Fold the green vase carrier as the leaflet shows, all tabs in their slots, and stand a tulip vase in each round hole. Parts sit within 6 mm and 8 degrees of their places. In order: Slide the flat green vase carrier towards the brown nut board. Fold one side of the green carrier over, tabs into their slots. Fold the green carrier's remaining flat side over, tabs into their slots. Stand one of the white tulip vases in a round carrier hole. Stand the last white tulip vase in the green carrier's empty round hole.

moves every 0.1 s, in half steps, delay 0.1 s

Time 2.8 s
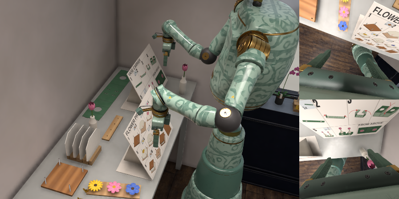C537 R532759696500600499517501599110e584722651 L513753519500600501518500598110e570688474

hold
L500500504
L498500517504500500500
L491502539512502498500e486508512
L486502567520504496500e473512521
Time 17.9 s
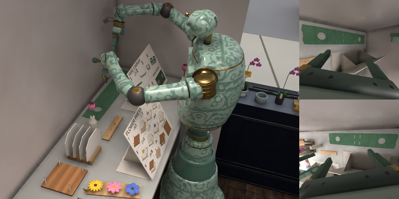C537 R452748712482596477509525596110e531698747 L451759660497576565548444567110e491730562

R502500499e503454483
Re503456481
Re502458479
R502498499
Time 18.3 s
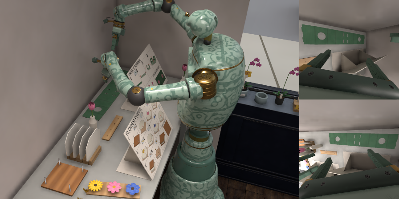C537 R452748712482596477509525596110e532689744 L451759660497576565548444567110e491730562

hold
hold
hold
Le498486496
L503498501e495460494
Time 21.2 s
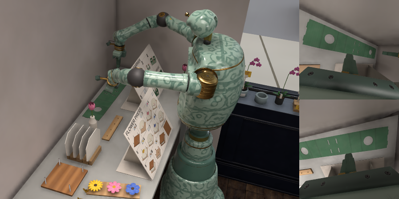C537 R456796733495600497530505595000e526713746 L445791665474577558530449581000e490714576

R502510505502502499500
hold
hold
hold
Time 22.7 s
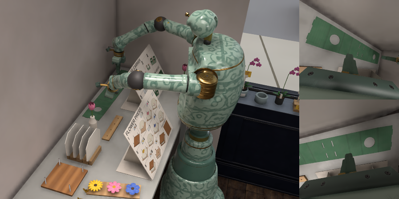C537 R455807733496600499532503595000e523719742 L443801662469577556522449583000e490718578

R494578492 L492570486501482497500e507570497
R498564495502500499500 L495560489500486500500e509560500
R499550498 L497546493500490500500
R499532498500500500500 L499528498500494500500
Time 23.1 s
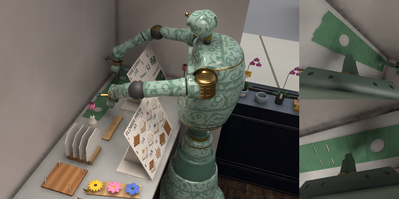C537 R454822731498600500532501595000e518730735 L441814659464577552512448585000e491732577

R500520500 L502520499
R500508500 L500508500500498500500
hold
hold
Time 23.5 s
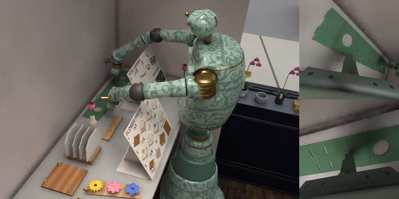C537 R454826731498600500532501595000e517734733 L441818659463578552510448585000e492736578

hold
B500497500
B500488499
B500478498
B500474497
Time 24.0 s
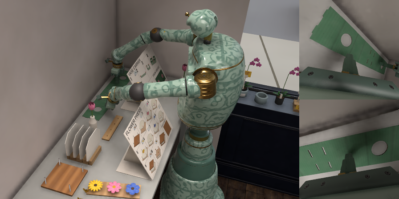C537 R455826734498600500532500595000e518734735 L441818661464577552510448585000e492736580

B500480498
hold
R499496489502500499500
hold
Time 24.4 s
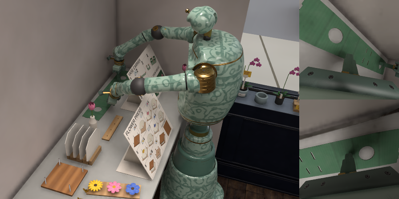C537 R456826743498600499533501594000e519734743 L442818670464578551510448585000e493736589

hold
hold
hold
hold
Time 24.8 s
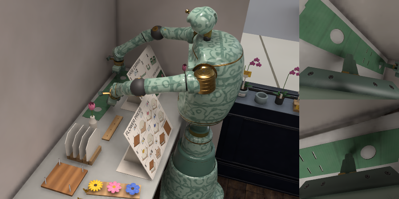C537 R456826742499600500533500594000e519734742 L442818670464578552510448585000e493736588

hold
hold
hold
R502500499
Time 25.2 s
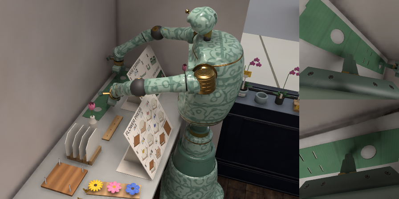C537 R456826741499600500533500594000e519734742 L442818669464578552510448585000e493736588

R502510499
R504522498
R504524498
R502516499
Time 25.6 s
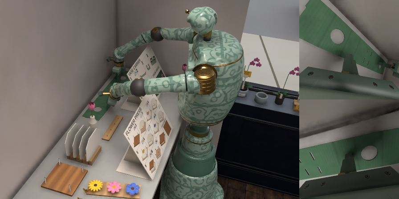C537 R456829741499600500533500594000e519736741 L442818669464578552510448585000e493736588

R502514499
R502512499
hold
hold
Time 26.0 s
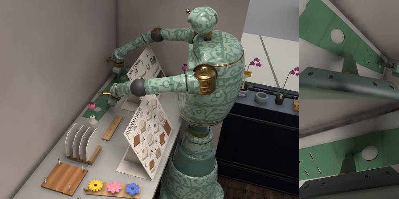C537 R456829741499600500533500594000e519737741 L443818669464577552510448585000e493736588

hold
R501510497
R499510492
R496510482
R494510468
R491510456
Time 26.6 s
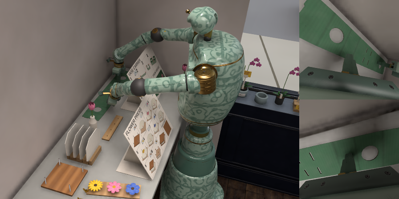C537 R456829740499600501533500594000e518737740 L443818669464577552510448585000e493736588

R489510446
R487510442
R487510442
R487510447
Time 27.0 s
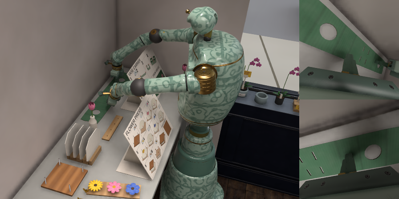C537 R453829730499600501533500594000e516737736 L443818669464578552510448585000e493736588

R491508456
R494510468
R496510477
R500510485
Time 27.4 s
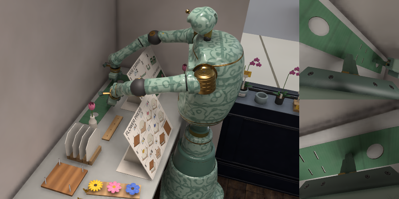C537 R451829724499600501533500594000e514737732 L443818669464578552510448585000e493736588

hold
R501510493
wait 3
R500510491
R498510486
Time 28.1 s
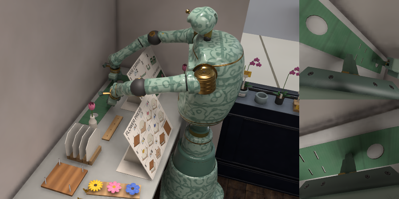C537 R451829723499600501533500594000e514737731 L443818669464577552510448585000e493736588

R496510477
R497512473
R497510473
R498510477
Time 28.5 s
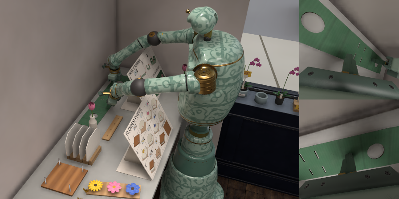C537 R450829720499600501533500594000e513738729 L443817669464577552510448585000e493736588

R499510483
hold
hold
hold
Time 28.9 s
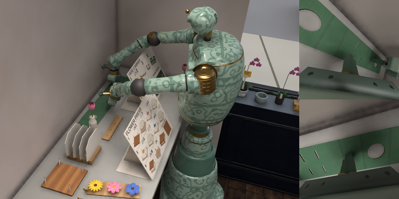C537 R450829718499600501533500594000e512738728 L443818669464577552510448585000e493736588

R501496493 L497510499501508506500e504516494
R503484497498500501532 L497520497499516512500e507530490
R507470515498500501500 L496522495499518512500e508530494
R514466535497500499540 L499518498500512509500e506520499
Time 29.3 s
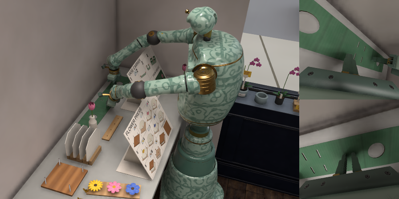C537 R450828717499600500533500594029e513736729 L442820669464576554518449584000e494739587

R524474562496500500540 L503512501501506506500
R532486580495502498540 L501508502499504503500
R532494591495502498538 L498502501
R533504588
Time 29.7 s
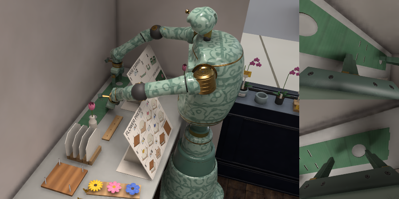C537 R455823731499600497534503594108e517732740 L442823669464575555524450583000e494741588

R529512573497500499500
R521514556497500499500
R514516535
R510516522
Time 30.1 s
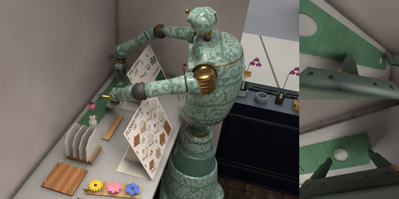C537 R460825745500600495534505594110e523734748 L442823669464575555524450583000e494741588

R505512511
R502506504
R500502500
hold
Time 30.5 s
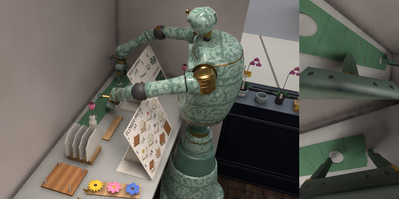C537 R461828747500600495534505594110e524736748 L442823669464575555524450583000e494741588

hold
R502500499
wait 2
Re497492497
hold
R499498498e487482491
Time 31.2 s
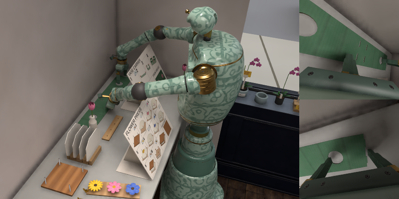C537 R461828747500600495534504594110e524736748 L442823669464575555524450583000e494741588

Re486480489 L502500499
Re486480489
hold
hold
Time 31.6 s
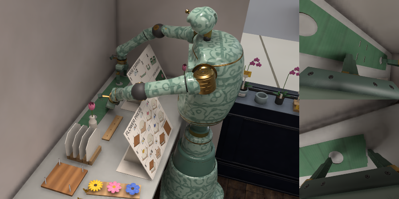C537 R461828747500600495534504594110e521732746 L442823669464575555524450583000e494741588

R502500499
L501504497
L503512492
L503518492
L502516495
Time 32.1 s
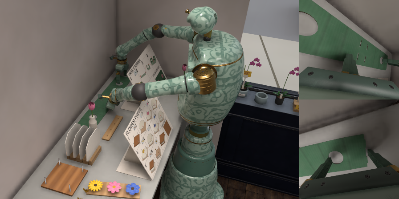C537 R461828747500600495534504594110e521732746 L442824668464575555524450583000e495742588

L502514499
L502516499
hold
L502514499
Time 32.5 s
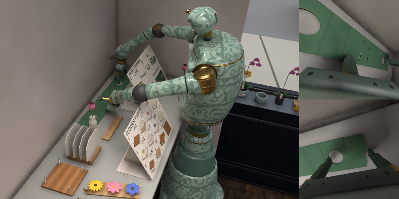C537 R461828747500600495534504594110e521732745 L442826668464575556525450583000e495744588

hold
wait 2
R501502502 L502516499
R502506504500502500500
R500510504
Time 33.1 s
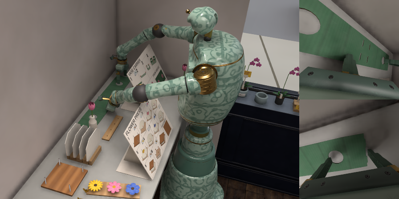C537 R461828747500600495534504594110e521732746 L442826668464574556525450583000e495744588

R496512502
R497512499 L502514499
R498502501
R498500501
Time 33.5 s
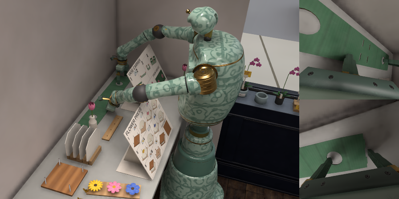C537 R462829747500600496535504594110e521733745 L442826668463574556525450583000e495744588

hold
hold
hold
hold
hold
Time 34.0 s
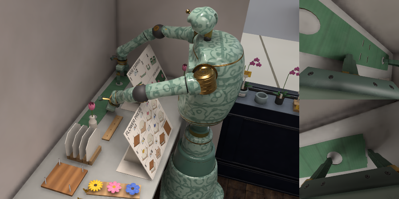C537 R462829747500600496534504594110e521733745 L442826668464574556525450583000e495744588

R497500499
hold
R496500495
R496500491
R495500489e502506499
R495500489
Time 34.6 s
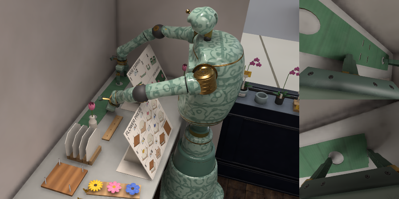C537 R461829746500600495534504594110e521733745 L442826668464574556525450583000e495744588

R498500501
hold
hold
hold
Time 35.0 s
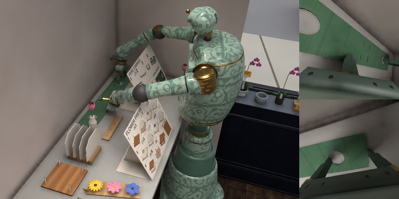C537 R461829746500600495534504594110e521734745 L442826668464574556525450583000e495744588

R500502500
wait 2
R497500497
R495500494
R495492494
R497482493
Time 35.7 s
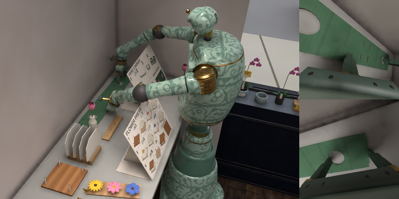C537 R461829746500600496534504594110e521734745 L442826668464574556525450583000e495744588

R496470491e507484516
R494462487e511482519
R492458482
R489460476
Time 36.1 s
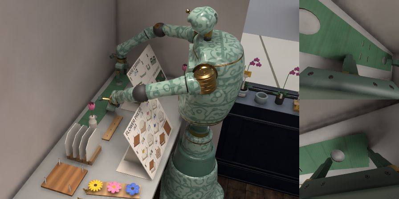C537 R461825746500600496534504594110e522731748 L442826668464574556525450583000e495744588

R489470476
R491482475
R498490495
R504496518
